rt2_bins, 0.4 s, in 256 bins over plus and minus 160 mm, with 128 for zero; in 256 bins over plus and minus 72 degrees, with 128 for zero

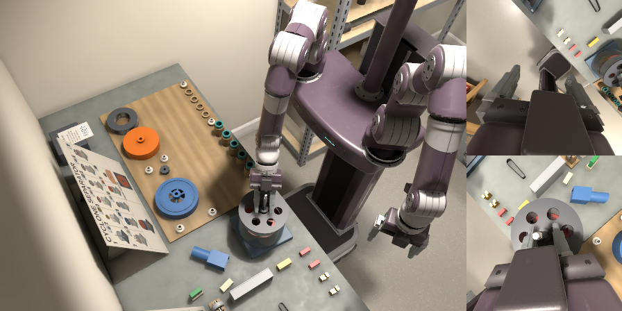R 398 97 167, 33 48 -82, 82 -57 0, 34. L 233 411 320, 0 0 -100, 53 -85 0, 94. Base. Camera 806 540 1313, -31 -47 -82, -85 53 1

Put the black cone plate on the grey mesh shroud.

0 121 117 142 127 128 127 162 128 128 128 128 128 128 0 128 128 128
